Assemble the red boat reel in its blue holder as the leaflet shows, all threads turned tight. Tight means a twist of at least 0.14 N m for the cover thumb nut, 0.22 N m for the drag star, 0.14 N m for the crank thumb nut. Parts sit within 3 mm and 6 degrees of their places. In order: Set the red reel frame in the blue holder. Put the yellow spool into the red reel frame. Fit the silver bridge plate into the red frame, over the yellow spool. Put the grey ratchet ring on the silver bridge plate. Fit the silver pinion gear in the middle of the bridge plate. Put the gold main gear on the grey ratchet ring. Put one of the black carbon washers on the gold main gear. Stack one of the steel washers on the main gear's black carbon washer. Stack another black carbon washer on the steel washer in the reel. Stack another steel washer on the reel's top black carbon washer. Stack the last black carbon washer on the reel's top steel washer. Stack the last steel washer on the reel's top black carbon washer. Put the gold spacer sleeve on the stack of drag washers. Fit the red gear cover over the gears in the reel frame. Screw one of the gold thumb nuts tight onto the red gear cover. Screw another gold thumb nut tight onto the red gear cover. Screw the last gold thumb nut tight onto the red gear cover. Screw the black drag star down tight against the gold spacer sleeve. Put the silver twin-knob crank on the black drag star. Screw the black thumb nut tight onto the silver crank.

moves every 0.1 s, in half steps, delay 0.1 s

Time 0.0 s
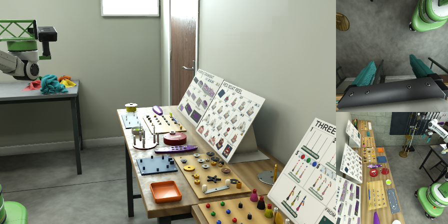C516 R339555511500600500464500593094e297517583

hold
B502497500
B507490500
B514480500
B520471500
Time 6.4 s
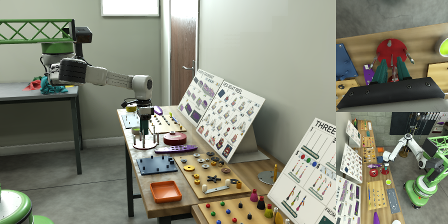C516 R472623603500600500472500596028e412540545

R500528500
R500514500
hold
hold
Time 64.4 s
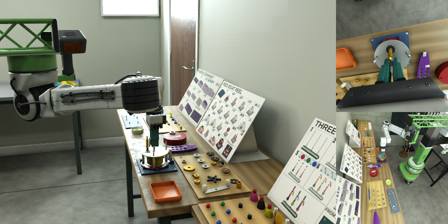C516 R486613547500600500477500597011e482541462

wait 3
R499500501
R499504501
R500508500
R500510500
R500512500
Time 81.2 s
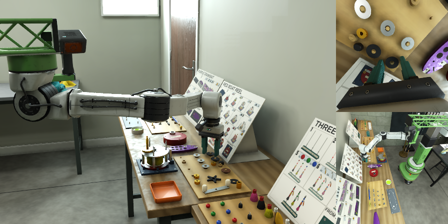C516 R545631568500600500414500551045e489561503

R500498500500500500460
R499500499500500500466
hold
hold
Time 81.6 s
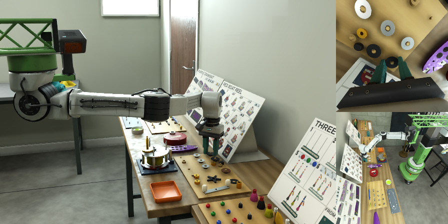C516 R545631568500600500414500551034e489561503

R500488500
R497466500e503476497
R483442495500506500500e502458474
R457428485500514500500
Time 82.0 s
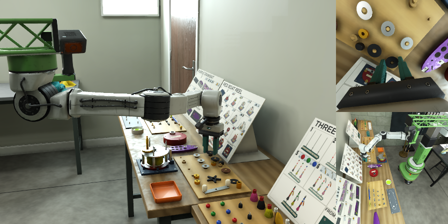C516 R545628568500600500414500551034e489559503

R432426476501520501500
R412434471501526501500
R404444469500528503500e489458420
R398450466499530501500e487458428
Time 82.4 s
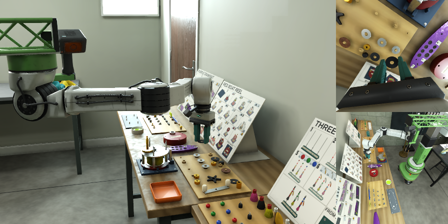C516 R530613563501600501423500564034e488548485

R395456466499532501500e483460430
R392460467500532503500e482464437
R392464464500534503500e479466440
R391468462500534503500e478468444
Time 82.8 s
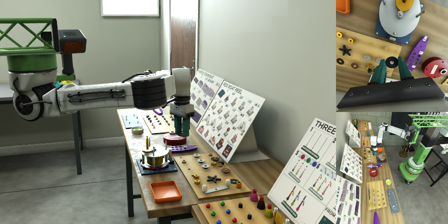C516 R511605556501600500437500578034e486542474

R391474465500532503500e476466449
R395480466500532503500
R408490470499528501500
R431500478499522501500
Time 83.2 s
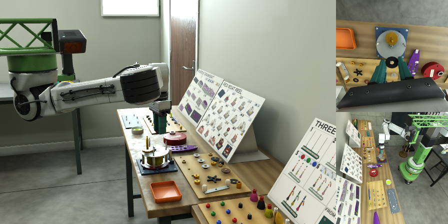C516 R487599548501600500460500591034e480534462

R457508488500514503500
R480512495
R493510499
hold
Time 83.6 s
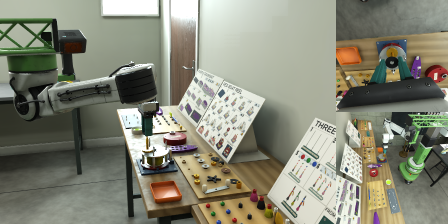C516 R479600546500600500467500594034e479534460

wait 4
R500500500
hold
hold
R500500500
R501502501
R501504501
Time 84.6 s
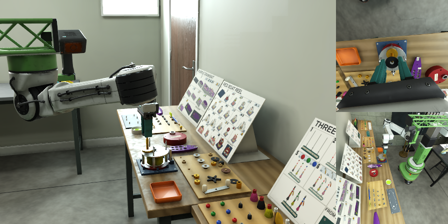C516 R479601546499600500467500594034e479535460

R501508501
R500510500
R500512500
R497510500
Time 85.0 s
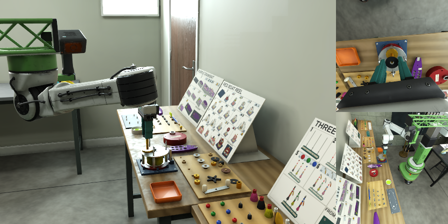C516 R479603546499600500467500594034e480536460

R499510501
R500512500
R500512500
R500510500
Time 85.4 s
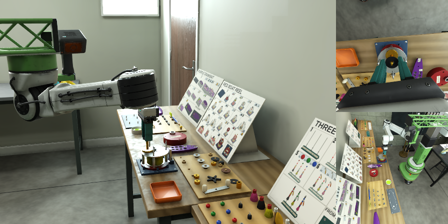C516 R479606546499600500467500594034e480538460

R500510500
R500512500
R500512500
R500510500
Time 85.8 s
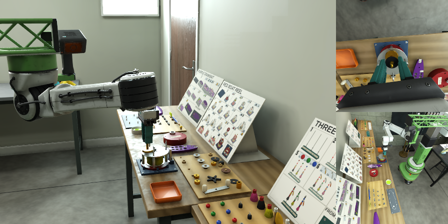C516 R479608546499600500467500594034e481540460

R500510500
R500512500
R500512500
R500510500
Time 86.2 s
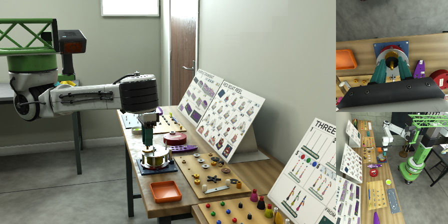C516 R479611546499600500467500594034e481542460

R500510500
R500512500e500498500
R500512500
R500510500
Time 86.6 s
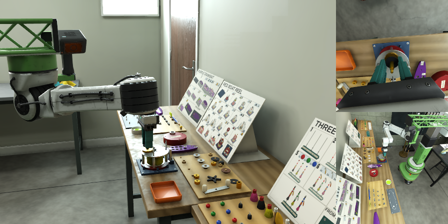C516 R479613546499600500467500594034e481542461

R500510500
R499510499
R499512499
R500510500
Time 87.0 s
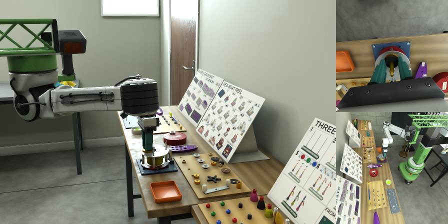C516 R479616546499600500467500594034e481543461

hold
hold
R500500500
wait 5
R500500500500500500510
R500500500500500500509
hold
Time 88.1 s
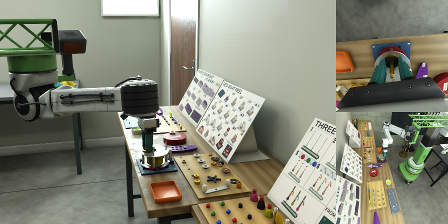C516 R479616546499600500467500594034e481544461

hold
R499498499
hold
hold
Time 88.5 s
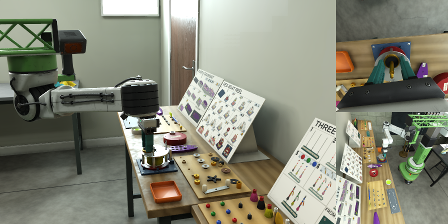C516 R479616546499600500467500594043e481544461

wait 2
R500498500
R500486500
R500464500
R500440500
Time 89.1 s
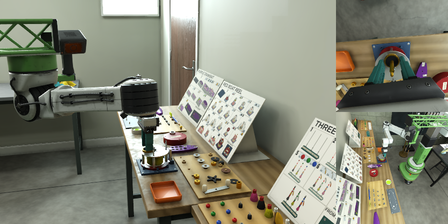C516 R479613546499600500467500594043e481542460

R500422500
R509426502
R529450510
R555480520500502500500e507488522
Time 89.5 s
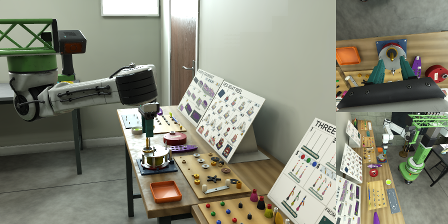C516 R482599547500600500467500594043e480534461

R581506530e516506536
R598526535499502499500e523526546
R604542538499504499500e525536550
R604550538e524538554
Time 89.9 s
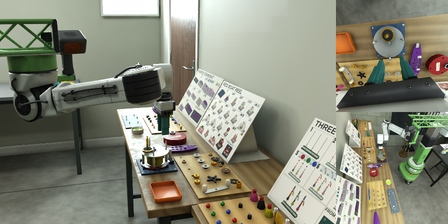C516 R500603554499600500469500595043e484538470

R602554537501502499500e522542558
R598558535501502499500e520544559
R594562534e517546562
R582560529500502497500e512542557
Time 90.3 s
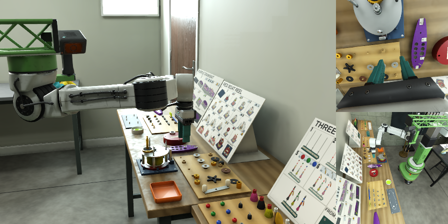C516 R521615561499600500471500596043e488547482

R559552521
R536538514500502497500
R519528506
R509514502
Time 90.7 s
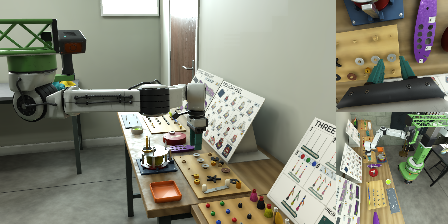C516 R530623564500600500472500596043e489553489

hold
hold
R500500500
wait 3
R499518499
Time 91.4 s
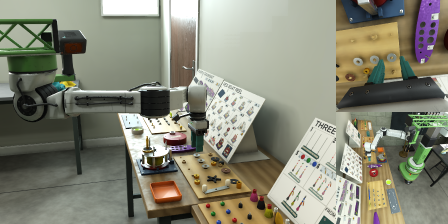C516 R530624564500600500472500596043e489554489

R499534499
R499536499
R500526500
hold
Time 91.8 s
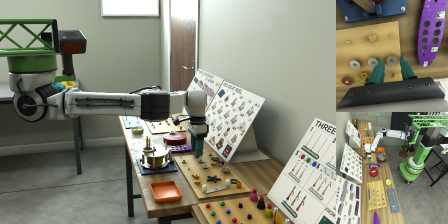C516 R530630564500600500472500596043e489558490

R500504500
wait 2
R500498500500500500460
R500498500500500500460
R500498500500500500460
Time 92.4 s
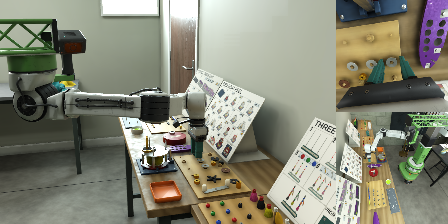C516 R530631564500600500472500596043e489558490

hold
R499500499500500500461
hold
hold
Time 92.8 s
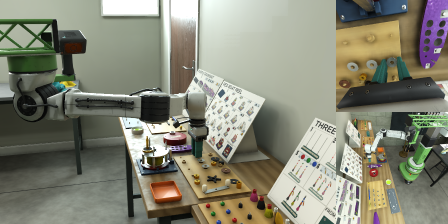C516 R530631564500600500472500596028e489558490

R500500500
R500488500e500486500
R499466499
R486440495
R461422486
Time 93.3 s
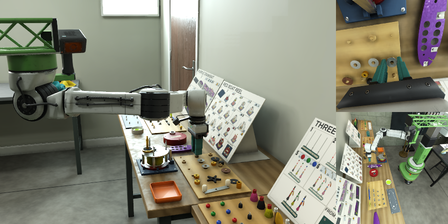C516 R530627564501600500472500596028e489555489

R438416479501502501500e491446448
R422422472e486444441
R412432469499504501500e483448444
R405440465e481452444
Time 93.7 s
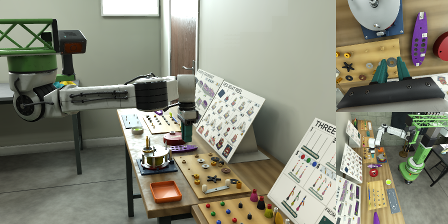C516 R514609558501600500473500596028e486543477

R401448463500502503500e478458442
R398454463501502501500
R397462465499504501500
R397472465499504501500
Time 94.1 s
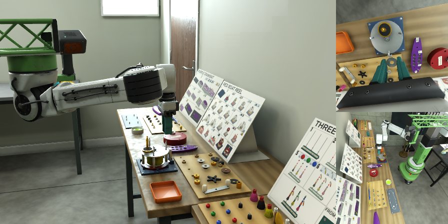C516 R493599551501600500475500597028e482535466

R412488469e481482464
R437506477500502503500e488492475
R463516488
R483518495
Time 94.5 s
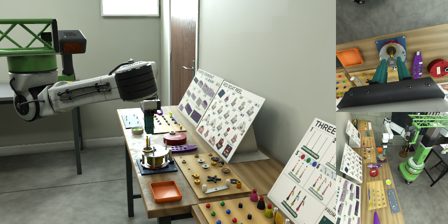C516 R480599546500600500477500597028e479533460

R494512500
hold
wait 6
R501500499
R501502499
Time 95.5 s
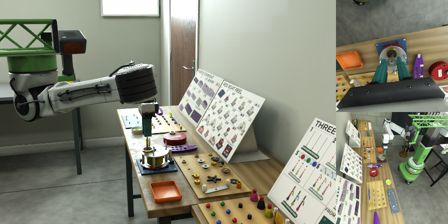C516 R479601546500600500477500597028e479534460

R501504499
R500508500
R500510500
R500510500
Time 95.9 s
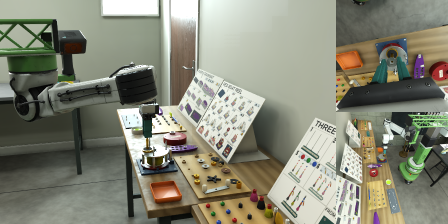C516 R479602546500600500477500597028e479535460

R500510500
R500512500
R500512500
R500510500
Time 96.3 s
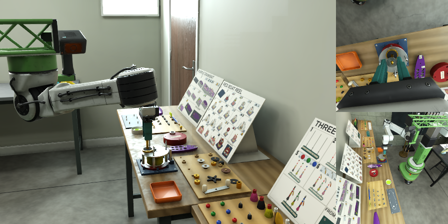C516 R479605546500600500477500597028e480537460

R500510500
R499510499
R499512499
R500510500
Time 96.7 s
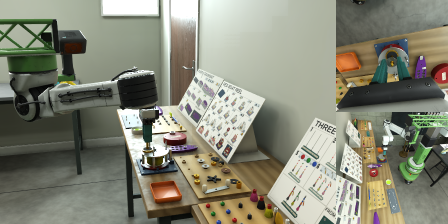C516 R479607546500600500477500597028e480538460

R500510500
R500510500
R500512500
R500512500
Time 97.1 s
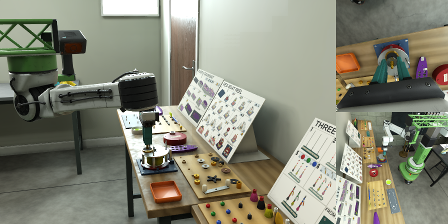C516 R479610546500600500477500597028e481540460

R500510500
R500510500
R500510500
R500510500
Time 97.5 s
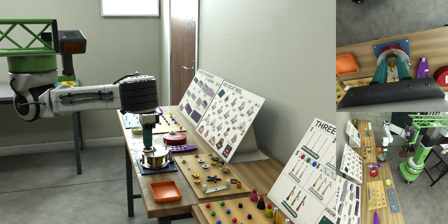C516 R479612546500600500477500597028e481542460

R500510500
R500512500
R500512500e501502501
R500510500
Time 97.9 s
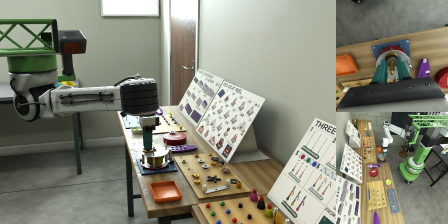C516 R479615546500600500477500597028e481543461

R500508500
hold
R500500500
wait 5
R500500500500500500516
hold
hold
hold
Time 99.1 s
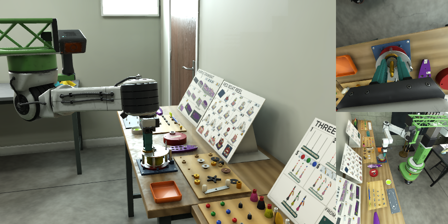C516 R479615546500600500477500597028e481543461

hold
R499498499
hold
hold
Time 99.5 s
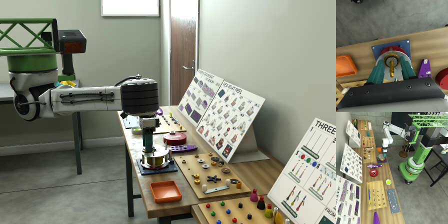C516 R479615546500600500477500597044e481543461

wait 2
R500498500
R500480500
R500456500
R500430500
R501416501
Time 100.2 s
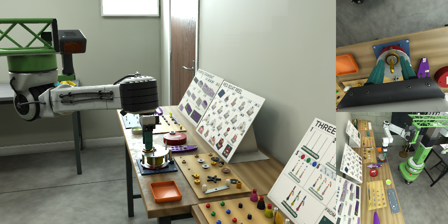C516 R479611546500600500477500597044e481541460

R520426502500510500500
R544452505500526500500e495466506
R575482509500542500500e502482515
R600504513500554500500e509498522
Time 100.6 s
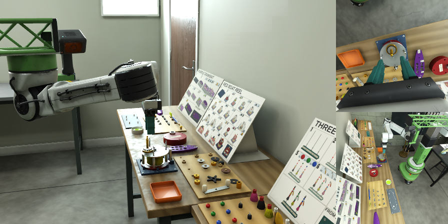C516 R486596546500600500489500599044e479531461

R615522513500560500500
R617532512500562500500
R615542513500562500500
R612546513500562500500e520530546
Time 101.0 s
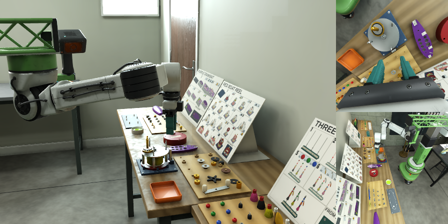C516 R509601549499600500531500595044e483536469

R612550513500562497500e522534556
R610554514500560497500e521538560
R605558512500558497500e520544564
R601558511500554497500e516546566
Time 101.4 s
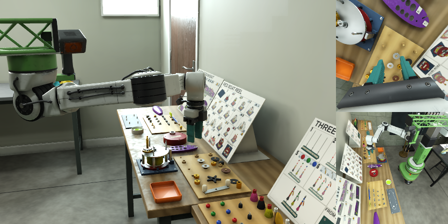C516 R532612552499600500568501573044e488544481

R581554509500544497500e511542559
R558546507500532497500e508532551
R534534504500518497500
R517522502501508499500
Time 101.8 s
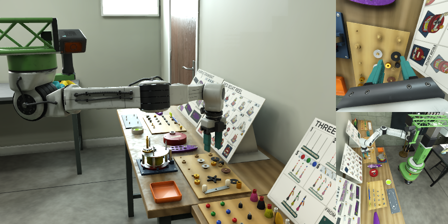C516 R547622554500600500586500550044e489551492

R507510501
hold
hold
hold
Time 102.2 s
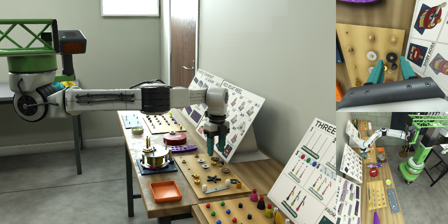C516 R548624554500600500587500549044e489552492

hold
R497518500
R497534500
R499538501
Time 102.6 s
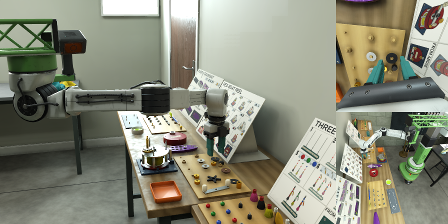C516 R548626554500600500587500549044e489553492

R500526500
R500512500
hold
R499500501
